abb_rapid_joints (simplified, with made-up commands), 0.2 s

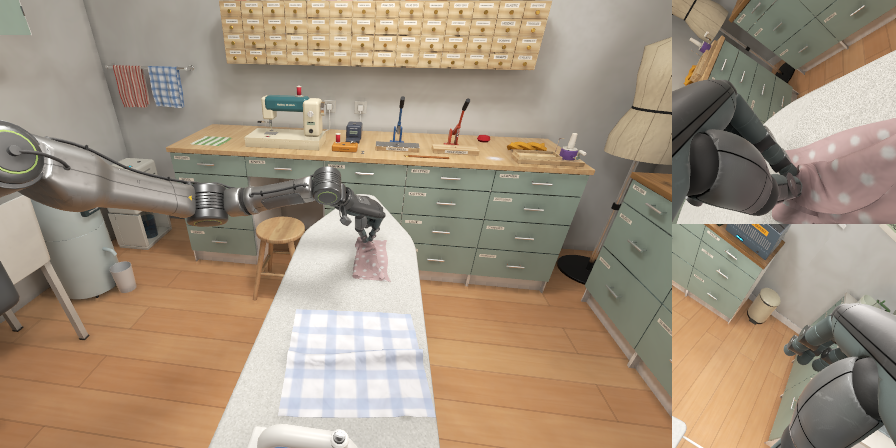R joints 121 7 36 13 -115 27, 709 45 1567, 0 0 -100, 100 0 0, 114, tips 18 -13 147, 25 124 148, 5 125 149, -15 125 145, -33 123 122. L joints 21 53 82 21 -71 24, 666 724 934, 0 27 -96, -88 -45 -13, 0, tips 18 -49 149, 19 -64 150, 8 -54 74, -12 -51 67, -26 -50 61. Torso joints 772. Camera 686 -169 1469, -11 87 -48, 99 14 1
T_ROB_R: MoveAbsJ [120.9,6.7,35.7,13.4,-115.2,27.0], v10, fine, tool0;
T_ROB_R: g_MoveTo 114.2;
T_ROB_R: Set_thumb [17.7,-12.6,147.0];
T_ROB_R: Set_index [25.1,124.1,148.4];
T_ROB_R: Set_middle [4.7,124.6,149.1];
T_ROB_R: Set_ring [-14.9,125.1,144.7];
T_ROB_R: Set_little [-33.4,122.9,122.4];
T_ROB_L: MoveAbsJ [21.2,53.3,82.0,21.2,-70.5,24.2], v10, fine, tool0;
T_ROB_L: g_MoveTo 0.0;
T_ROB_L: Set_thumb [17.9,-48.6,148.6];
T_ROB_L: Set_index [19.2,-64.0,150.2];
T_ROB_L: Set_middle [7.6,-53.7,74.3];
T_ROB_L: Set_ring [-11.8,-50.8,66.8];
T_ROB_L: Set_little [-26.0,-49.7,60.9];
Set_torso [771.6];

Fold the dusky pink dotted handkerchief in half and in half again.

T_ROB_L: MoveAbsJ [20.6,55.2,79.7,29.6,-63.3,9.5], v200, fine, tool0;
T_ROB_L: Set_thumb [19.1,-65.3,142.6];
T_ROB_L: Set_index [22.1,-46.3,143.9];
T_ROB_L: Set_middle [7.6,-52.9,75.0];
T_ROB_L: Set_ring [-12.0,-51.0,66.5];
T_ROB_L: Set_little [-25.5,-49.0,61.6];
